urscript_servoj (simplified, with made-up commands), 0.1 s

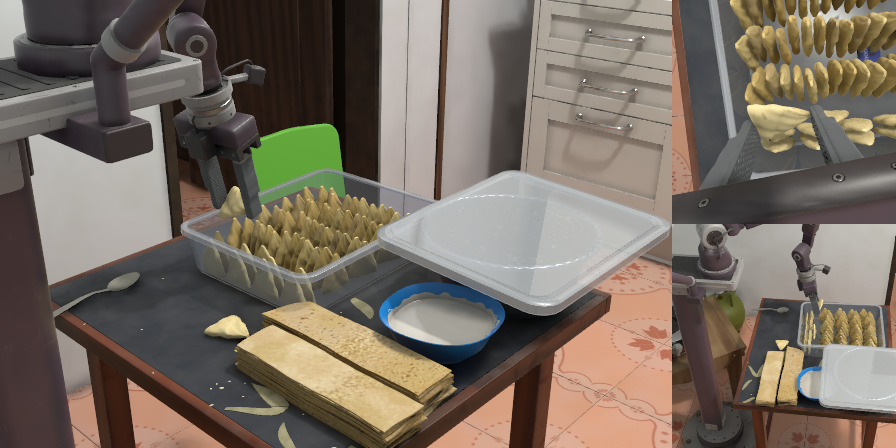R joints -29 76 16 105 56 -25 147, 427 201 107, 24 4 -97, 14 -99 0, 54. Camera -288 -702 585, 65 64 -41, 70 -72 -1
servoj([-0.4996, 1.3280, 0.2769, 1.8376, 0.9749, -0.4409, 2.5628])
rq_move(130)

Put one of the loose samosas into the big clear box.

servoj([-0.4823, 1.4229, 0.3459, 1.8241, 0.8702, -0.5956, 2.6360])
rq_move(131)
